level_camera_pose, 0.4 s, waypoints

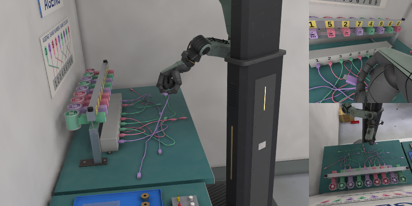R 19 541 1409, -21 91 -37, -79 6 61, 0, tips 23 46 129, 26 64 131, 8 54 75, -14 51 68. Base. Camera 713, -3 38 93, 100 7 0
R505635602479591463421506561000t500500500i500500500m500500500r500500500 B500500500

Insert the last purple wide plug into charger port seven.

R496643630468593482457503590000t501508496i501493496
